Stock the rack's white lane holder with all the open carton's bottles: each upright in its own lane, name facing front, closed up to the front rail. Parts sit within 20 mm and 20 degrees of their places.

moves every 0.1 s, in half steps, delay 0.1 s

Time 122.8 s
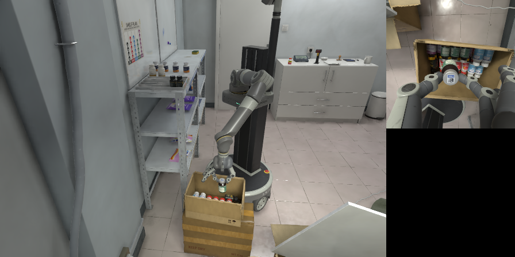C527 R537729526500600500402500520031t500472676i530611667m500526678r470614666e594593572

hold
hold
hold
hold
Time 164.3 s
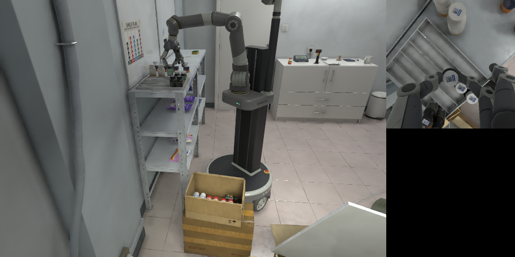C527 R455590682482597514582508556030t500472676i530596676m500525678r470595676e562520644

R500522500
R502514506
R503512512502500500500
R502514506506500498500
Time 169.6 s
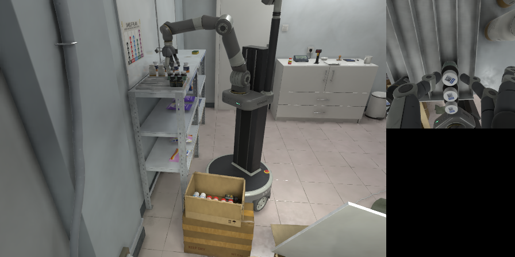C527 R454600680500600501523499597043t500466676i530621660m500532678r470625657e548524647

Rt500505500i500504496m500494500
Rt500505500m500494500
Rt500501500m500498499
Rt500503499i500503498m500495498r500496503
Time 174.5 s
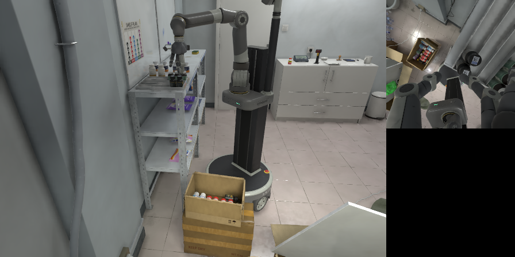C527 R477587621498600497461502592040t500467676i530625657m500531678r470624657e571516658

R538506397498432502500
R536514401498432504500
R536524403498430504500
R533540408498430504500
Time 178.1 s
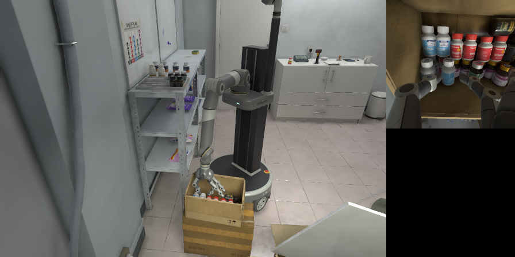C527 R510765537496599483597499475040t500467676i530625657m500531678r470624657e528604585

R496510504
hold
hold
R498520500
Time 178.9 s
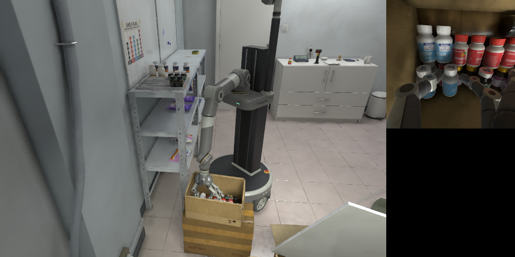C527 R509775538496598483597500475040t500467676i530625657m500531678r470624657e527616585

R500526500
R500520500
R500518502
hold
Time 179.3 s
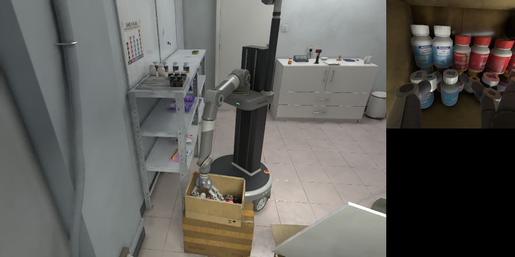C527 R509781538496598483597499475040t500467676i530625657m500531678r470624657e527622586

R500502500
hold
hold
Rt500505499m500496500
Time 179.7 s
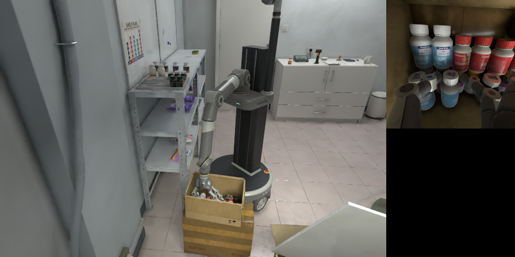C527 R509782538496598483597500475040t500467676i530625657m500531678r470624657e527624586

Rt500506499
Rm500496500
Rt500505500m500496500
Rt500499500m500496500
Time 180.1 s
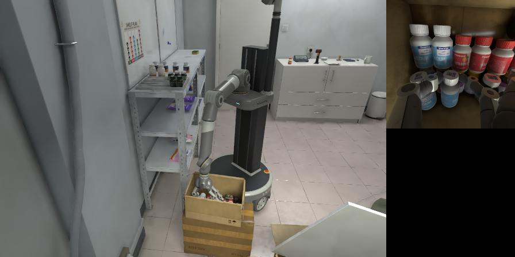C527 R509782538496598483597500475032t500472676i530625657m500528678r470624657e527624586

Rt500501499i500499501m500497499r500499501
R500496500502500500500t500502499i500495505m500496499r500495504
R498478500504500500500t500504499i500493506r500494505e511482489
R498458496508500499500i500493506r500494505e515462487
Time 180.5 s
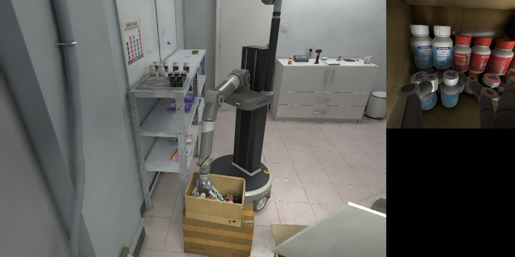C527 R509782538496599484597500475031t500472675i530623659m500526678r470622659e528623586

R499452492518500495500i500495504r500495504e521470484
R497456492529500492500i500495504m500496499r500494504e532488480
R497454488533500491500r500494505e530504482
R495448486533500491500e529512484
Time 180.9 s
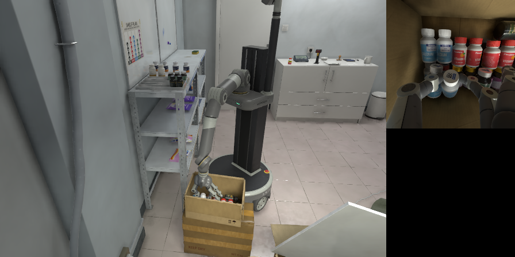C527 R509772537500600499597500475031t500472675i530615665m500527678r470615664e532618582

R494434477531500492500e525514486
R494418471527500494500e523502488
R494404477512500499500
R497400488496500502500
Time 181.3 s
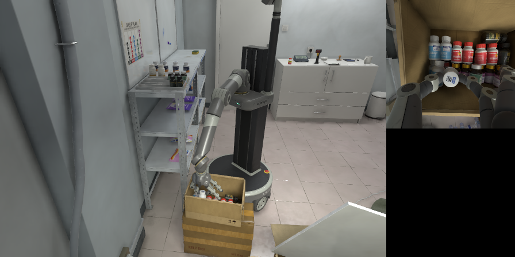C527 R508756532505598518597500475031t500472675i530614666m500527678r470612667e537618579

R498398496484500505500
R500402502479502506500
R502418504480502504500
R500436502484500503500
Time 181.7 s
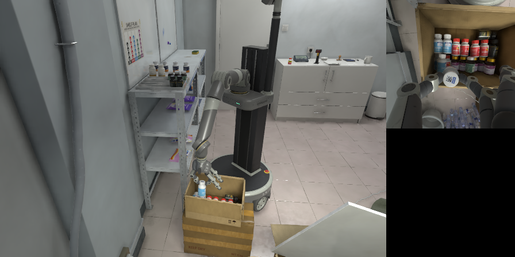C527 R507735531501600505597501475031t500472675i530614666m500527678r470612667e537593582

R500464500
R500488500498500500500
hold
hold
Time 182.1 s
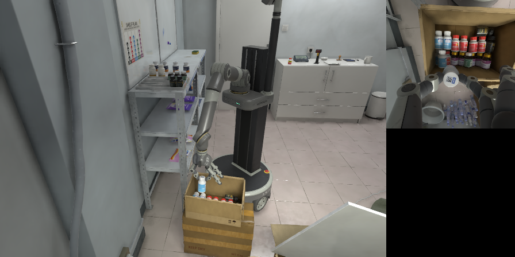C527 R507729531500600500597500475031t500472675i530614666m500527678r470612667e537582585

hold
hold
hold
R497472510502508500500
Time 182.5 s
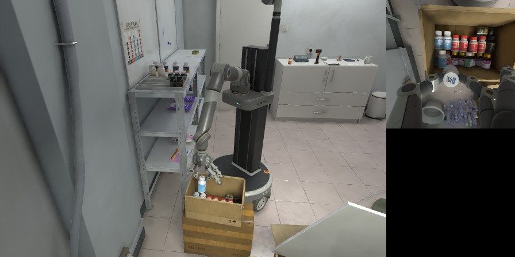C527 R507729531500600500597500475031t500472675i530614666m500527678r470612667e537582585

R492442519504516500500t500505499i500499500m500491497
R488410527504526502500t500507498i500496503m500488496r500497502
R487392535506532500500i500493504r500494504e532418527
R487380537508536501500t500507498i500492505r500493504e536416531
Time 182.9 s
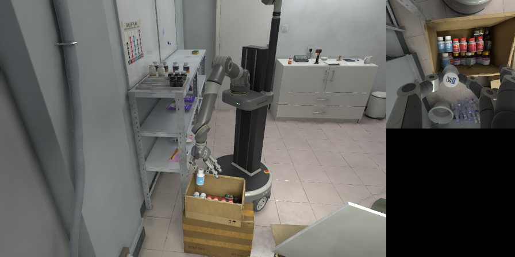C527 R505714536499600502592501461030t500473675i530612667m500526678r470611668e539572589

R485376539508538503500r500494504e535418537
R483374541508538503500i500493504r500495503e537422541
R485374541508538503500i500493504r500495503
R485374541510540503500r500498501
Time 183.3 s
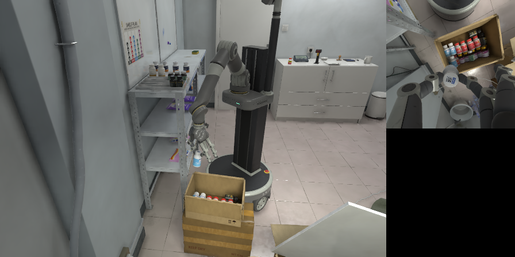C527 R502687545499600506577505437029t500473675i530603673m500526677r470603673e547554597

R485374541510544505500i500496502r500498501
R487374541510552505500
R487376539507560507500
R487382537507566509500i500498501r500498501
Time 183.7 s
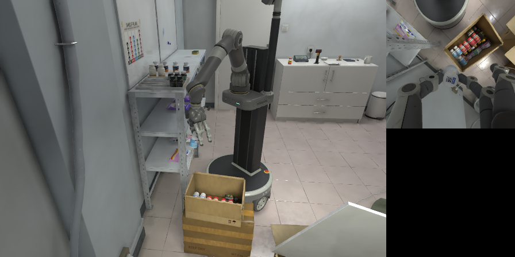C527 R499660554498599512549511414029t500473675i530598675m500526677r470601674e555540607

R487388537507570511500e536470527
R487390535507572511500
R489392533507572511500
R489392535507572513500
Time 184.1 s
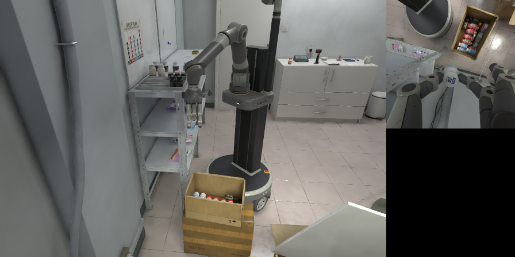C527 R496635562498599516498516401029t500473675i530596676m500526677r470599675e562532615

R489392537507570515500
R489396537507570515500
R487404539507570515500
R487414543507570515500
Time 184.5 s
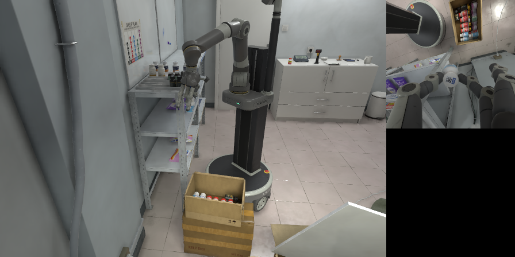C527 R494613571497598520446516417029t500473675i530596676m500526677r470599675e566527622

R486422549505570516500e513492513
R486430551505570516500
R488436553505570518500
R486438555505570518500
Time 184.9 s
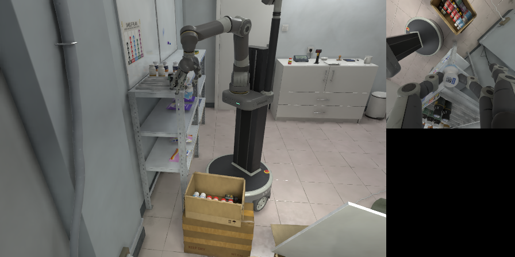C527 R491596581497597524410508457029t500473675i530596676m500526677r470599675e569525626

R486438555505570518500
R486442555505568518500
R485448557504568520500
R485454559504568520500
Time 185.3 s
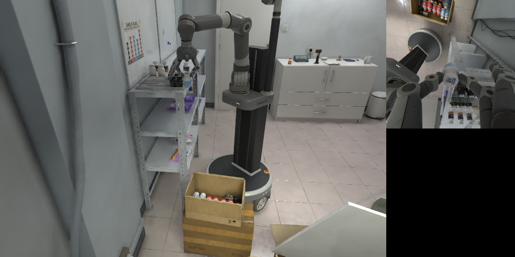C527 R488585592497596527400496502029t500473675i530596676m500526677r470599675e570523631

R487460561502568520500
R487464559502568522500e507496511
R487466561502568522500e507496507
R487470561502568522500
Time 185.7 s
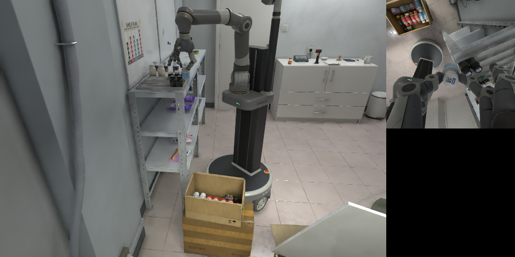C527 R485575607496595530420479557029t500473675i530596676m500526677r470599675e572521635

R485474563504568522500
R487480563504566522500
R487486561502566522500
R489492561502566524500
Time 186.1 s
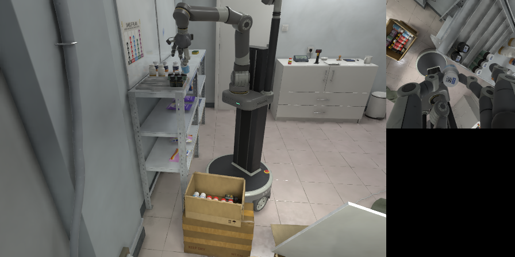C527 R482570621496594533464468587029t500473675i530596676m500526677r470599675e573520638

R489496563502566524500
R489498563502566526500
R489500563502566526500
R489500561500566526500e508500499
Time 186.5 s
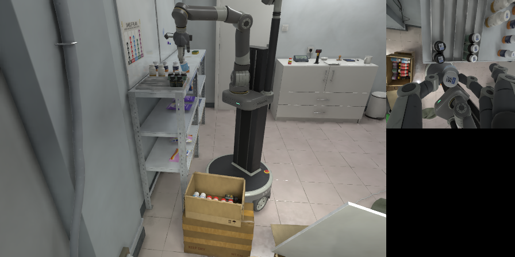C527 R479569635496593536518466592029t500473675i530596676m500526677r470599675e574519642

R489500561500566526500e507502489
R489500559502566526500e507504485
R491502557502564526500
R492504554500562526500
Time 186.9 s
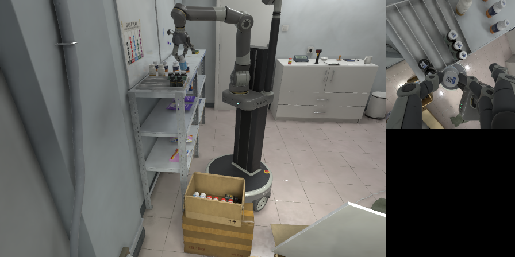C527 R477569648496593537567474570029t500473675i530596676m500526677r470599675e576519641

R494506546500556524500
R495506534501544518500
R496504522499532514500
R497502512499518508500
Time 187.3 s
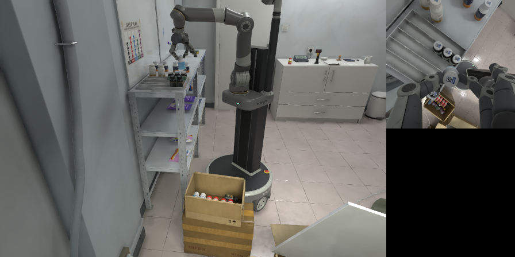C527 R476571657496592538591488539029t500473675i530596676m500526677r470599675e576521635

hold
hold
hold
hold
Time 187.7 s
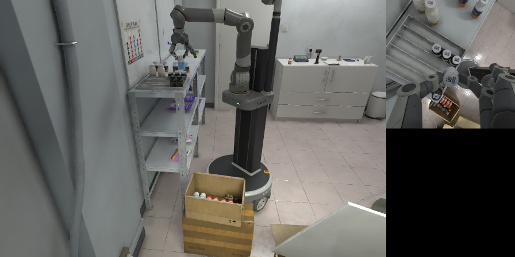C527 R475571658496592538593490534029t500473675i530596676m500526677r470599675e576521633

hold
hold
R502524500506498502500e515502493
R504550500512496505500e526506480
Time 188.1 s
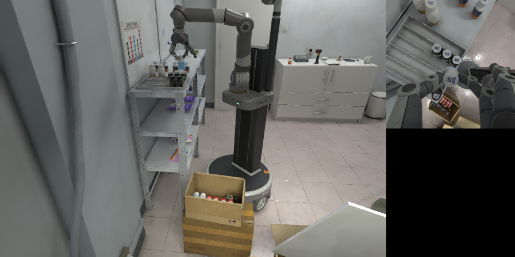C527 R475571659496592539593490534029t500473675i530596676m500526677r470599675e576521633

R504562498510498505500e524508478
R502564498506500504500e513508483
R500560502e507506487
R500552500e503502492
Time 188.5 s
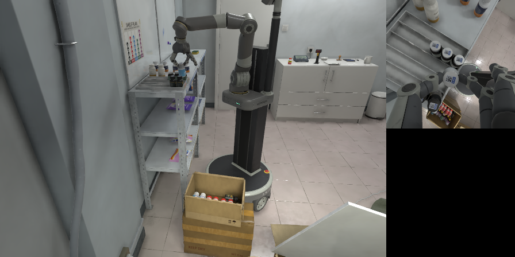C527 R476585659493589544593490535029t500473675i530596676m500526677r470599675e580523629

R500538500
R500524500
R501514492
R499512488
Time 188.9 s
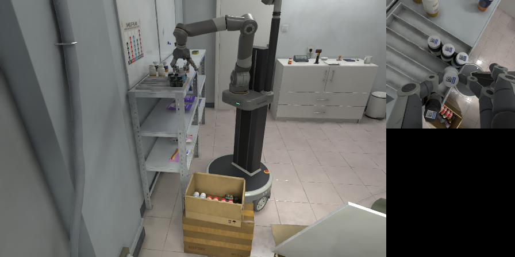C527 R476593658492589544593491535029t500473675i530596676m500526677r470599675e580523627

R500514496494498502500
R503514508486498501500
R506512523478500502500
R506512527474500504500
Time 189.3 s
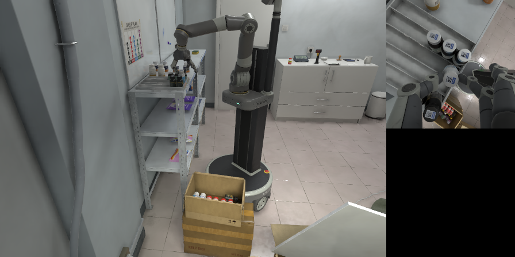C527 R476596658491592538593494536029t500473675i530596676m500526677r470599675e580523629

R504510520480500502500
R505506510490500501500
R502502502
hold
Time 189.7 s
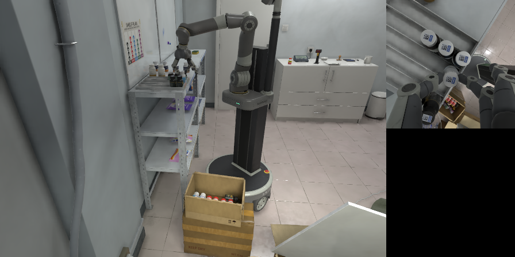C527 R477598662490596526593500537029t500473675i530596676m500526677r470599675e582520637

hold
Rt500506499m500492498r500499500
R500500500t500502499m500497499
Rt500499500m500501500r500501500
Rt500497500m500502500r500501500
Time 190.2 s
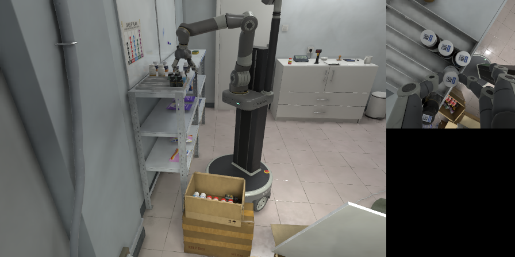C527 R477598662490596526593500537030t500473676i530596676m500526678r470598675e582520637

Rt500496500m500503500
Rt500497500
hold
Rt500498500i500514492r500512492
R500496500i500517490r500514491e502498506
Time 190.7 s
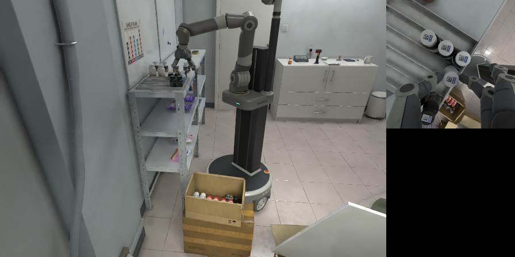C527 R477598662490596526593500537037t500469676i530597676m500530678r470600675e582520637

R500472500500498500500i500516490r500515490e503498508
R500448494500494498500i500515489r500515489e506498504
R503444466500488496500i500512490m500501500r500512491e506500504
R505456432498480494500i500510492r500508493e506500504
